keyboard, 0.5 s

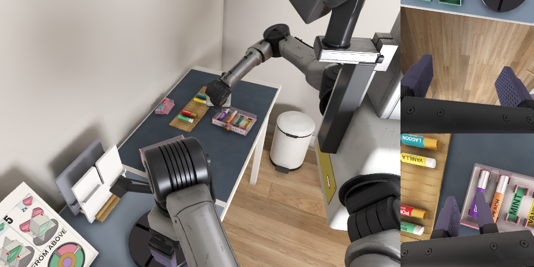R 70 757 980, 8 81 58, 99 -1 -12, 26. L -40 470 248, -2 100 0, 47 0 88, 94. Base. Camera 834, -1 68 73, 100 1 0

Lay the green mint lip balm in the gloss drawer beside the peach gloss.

R> a51 s2 q21
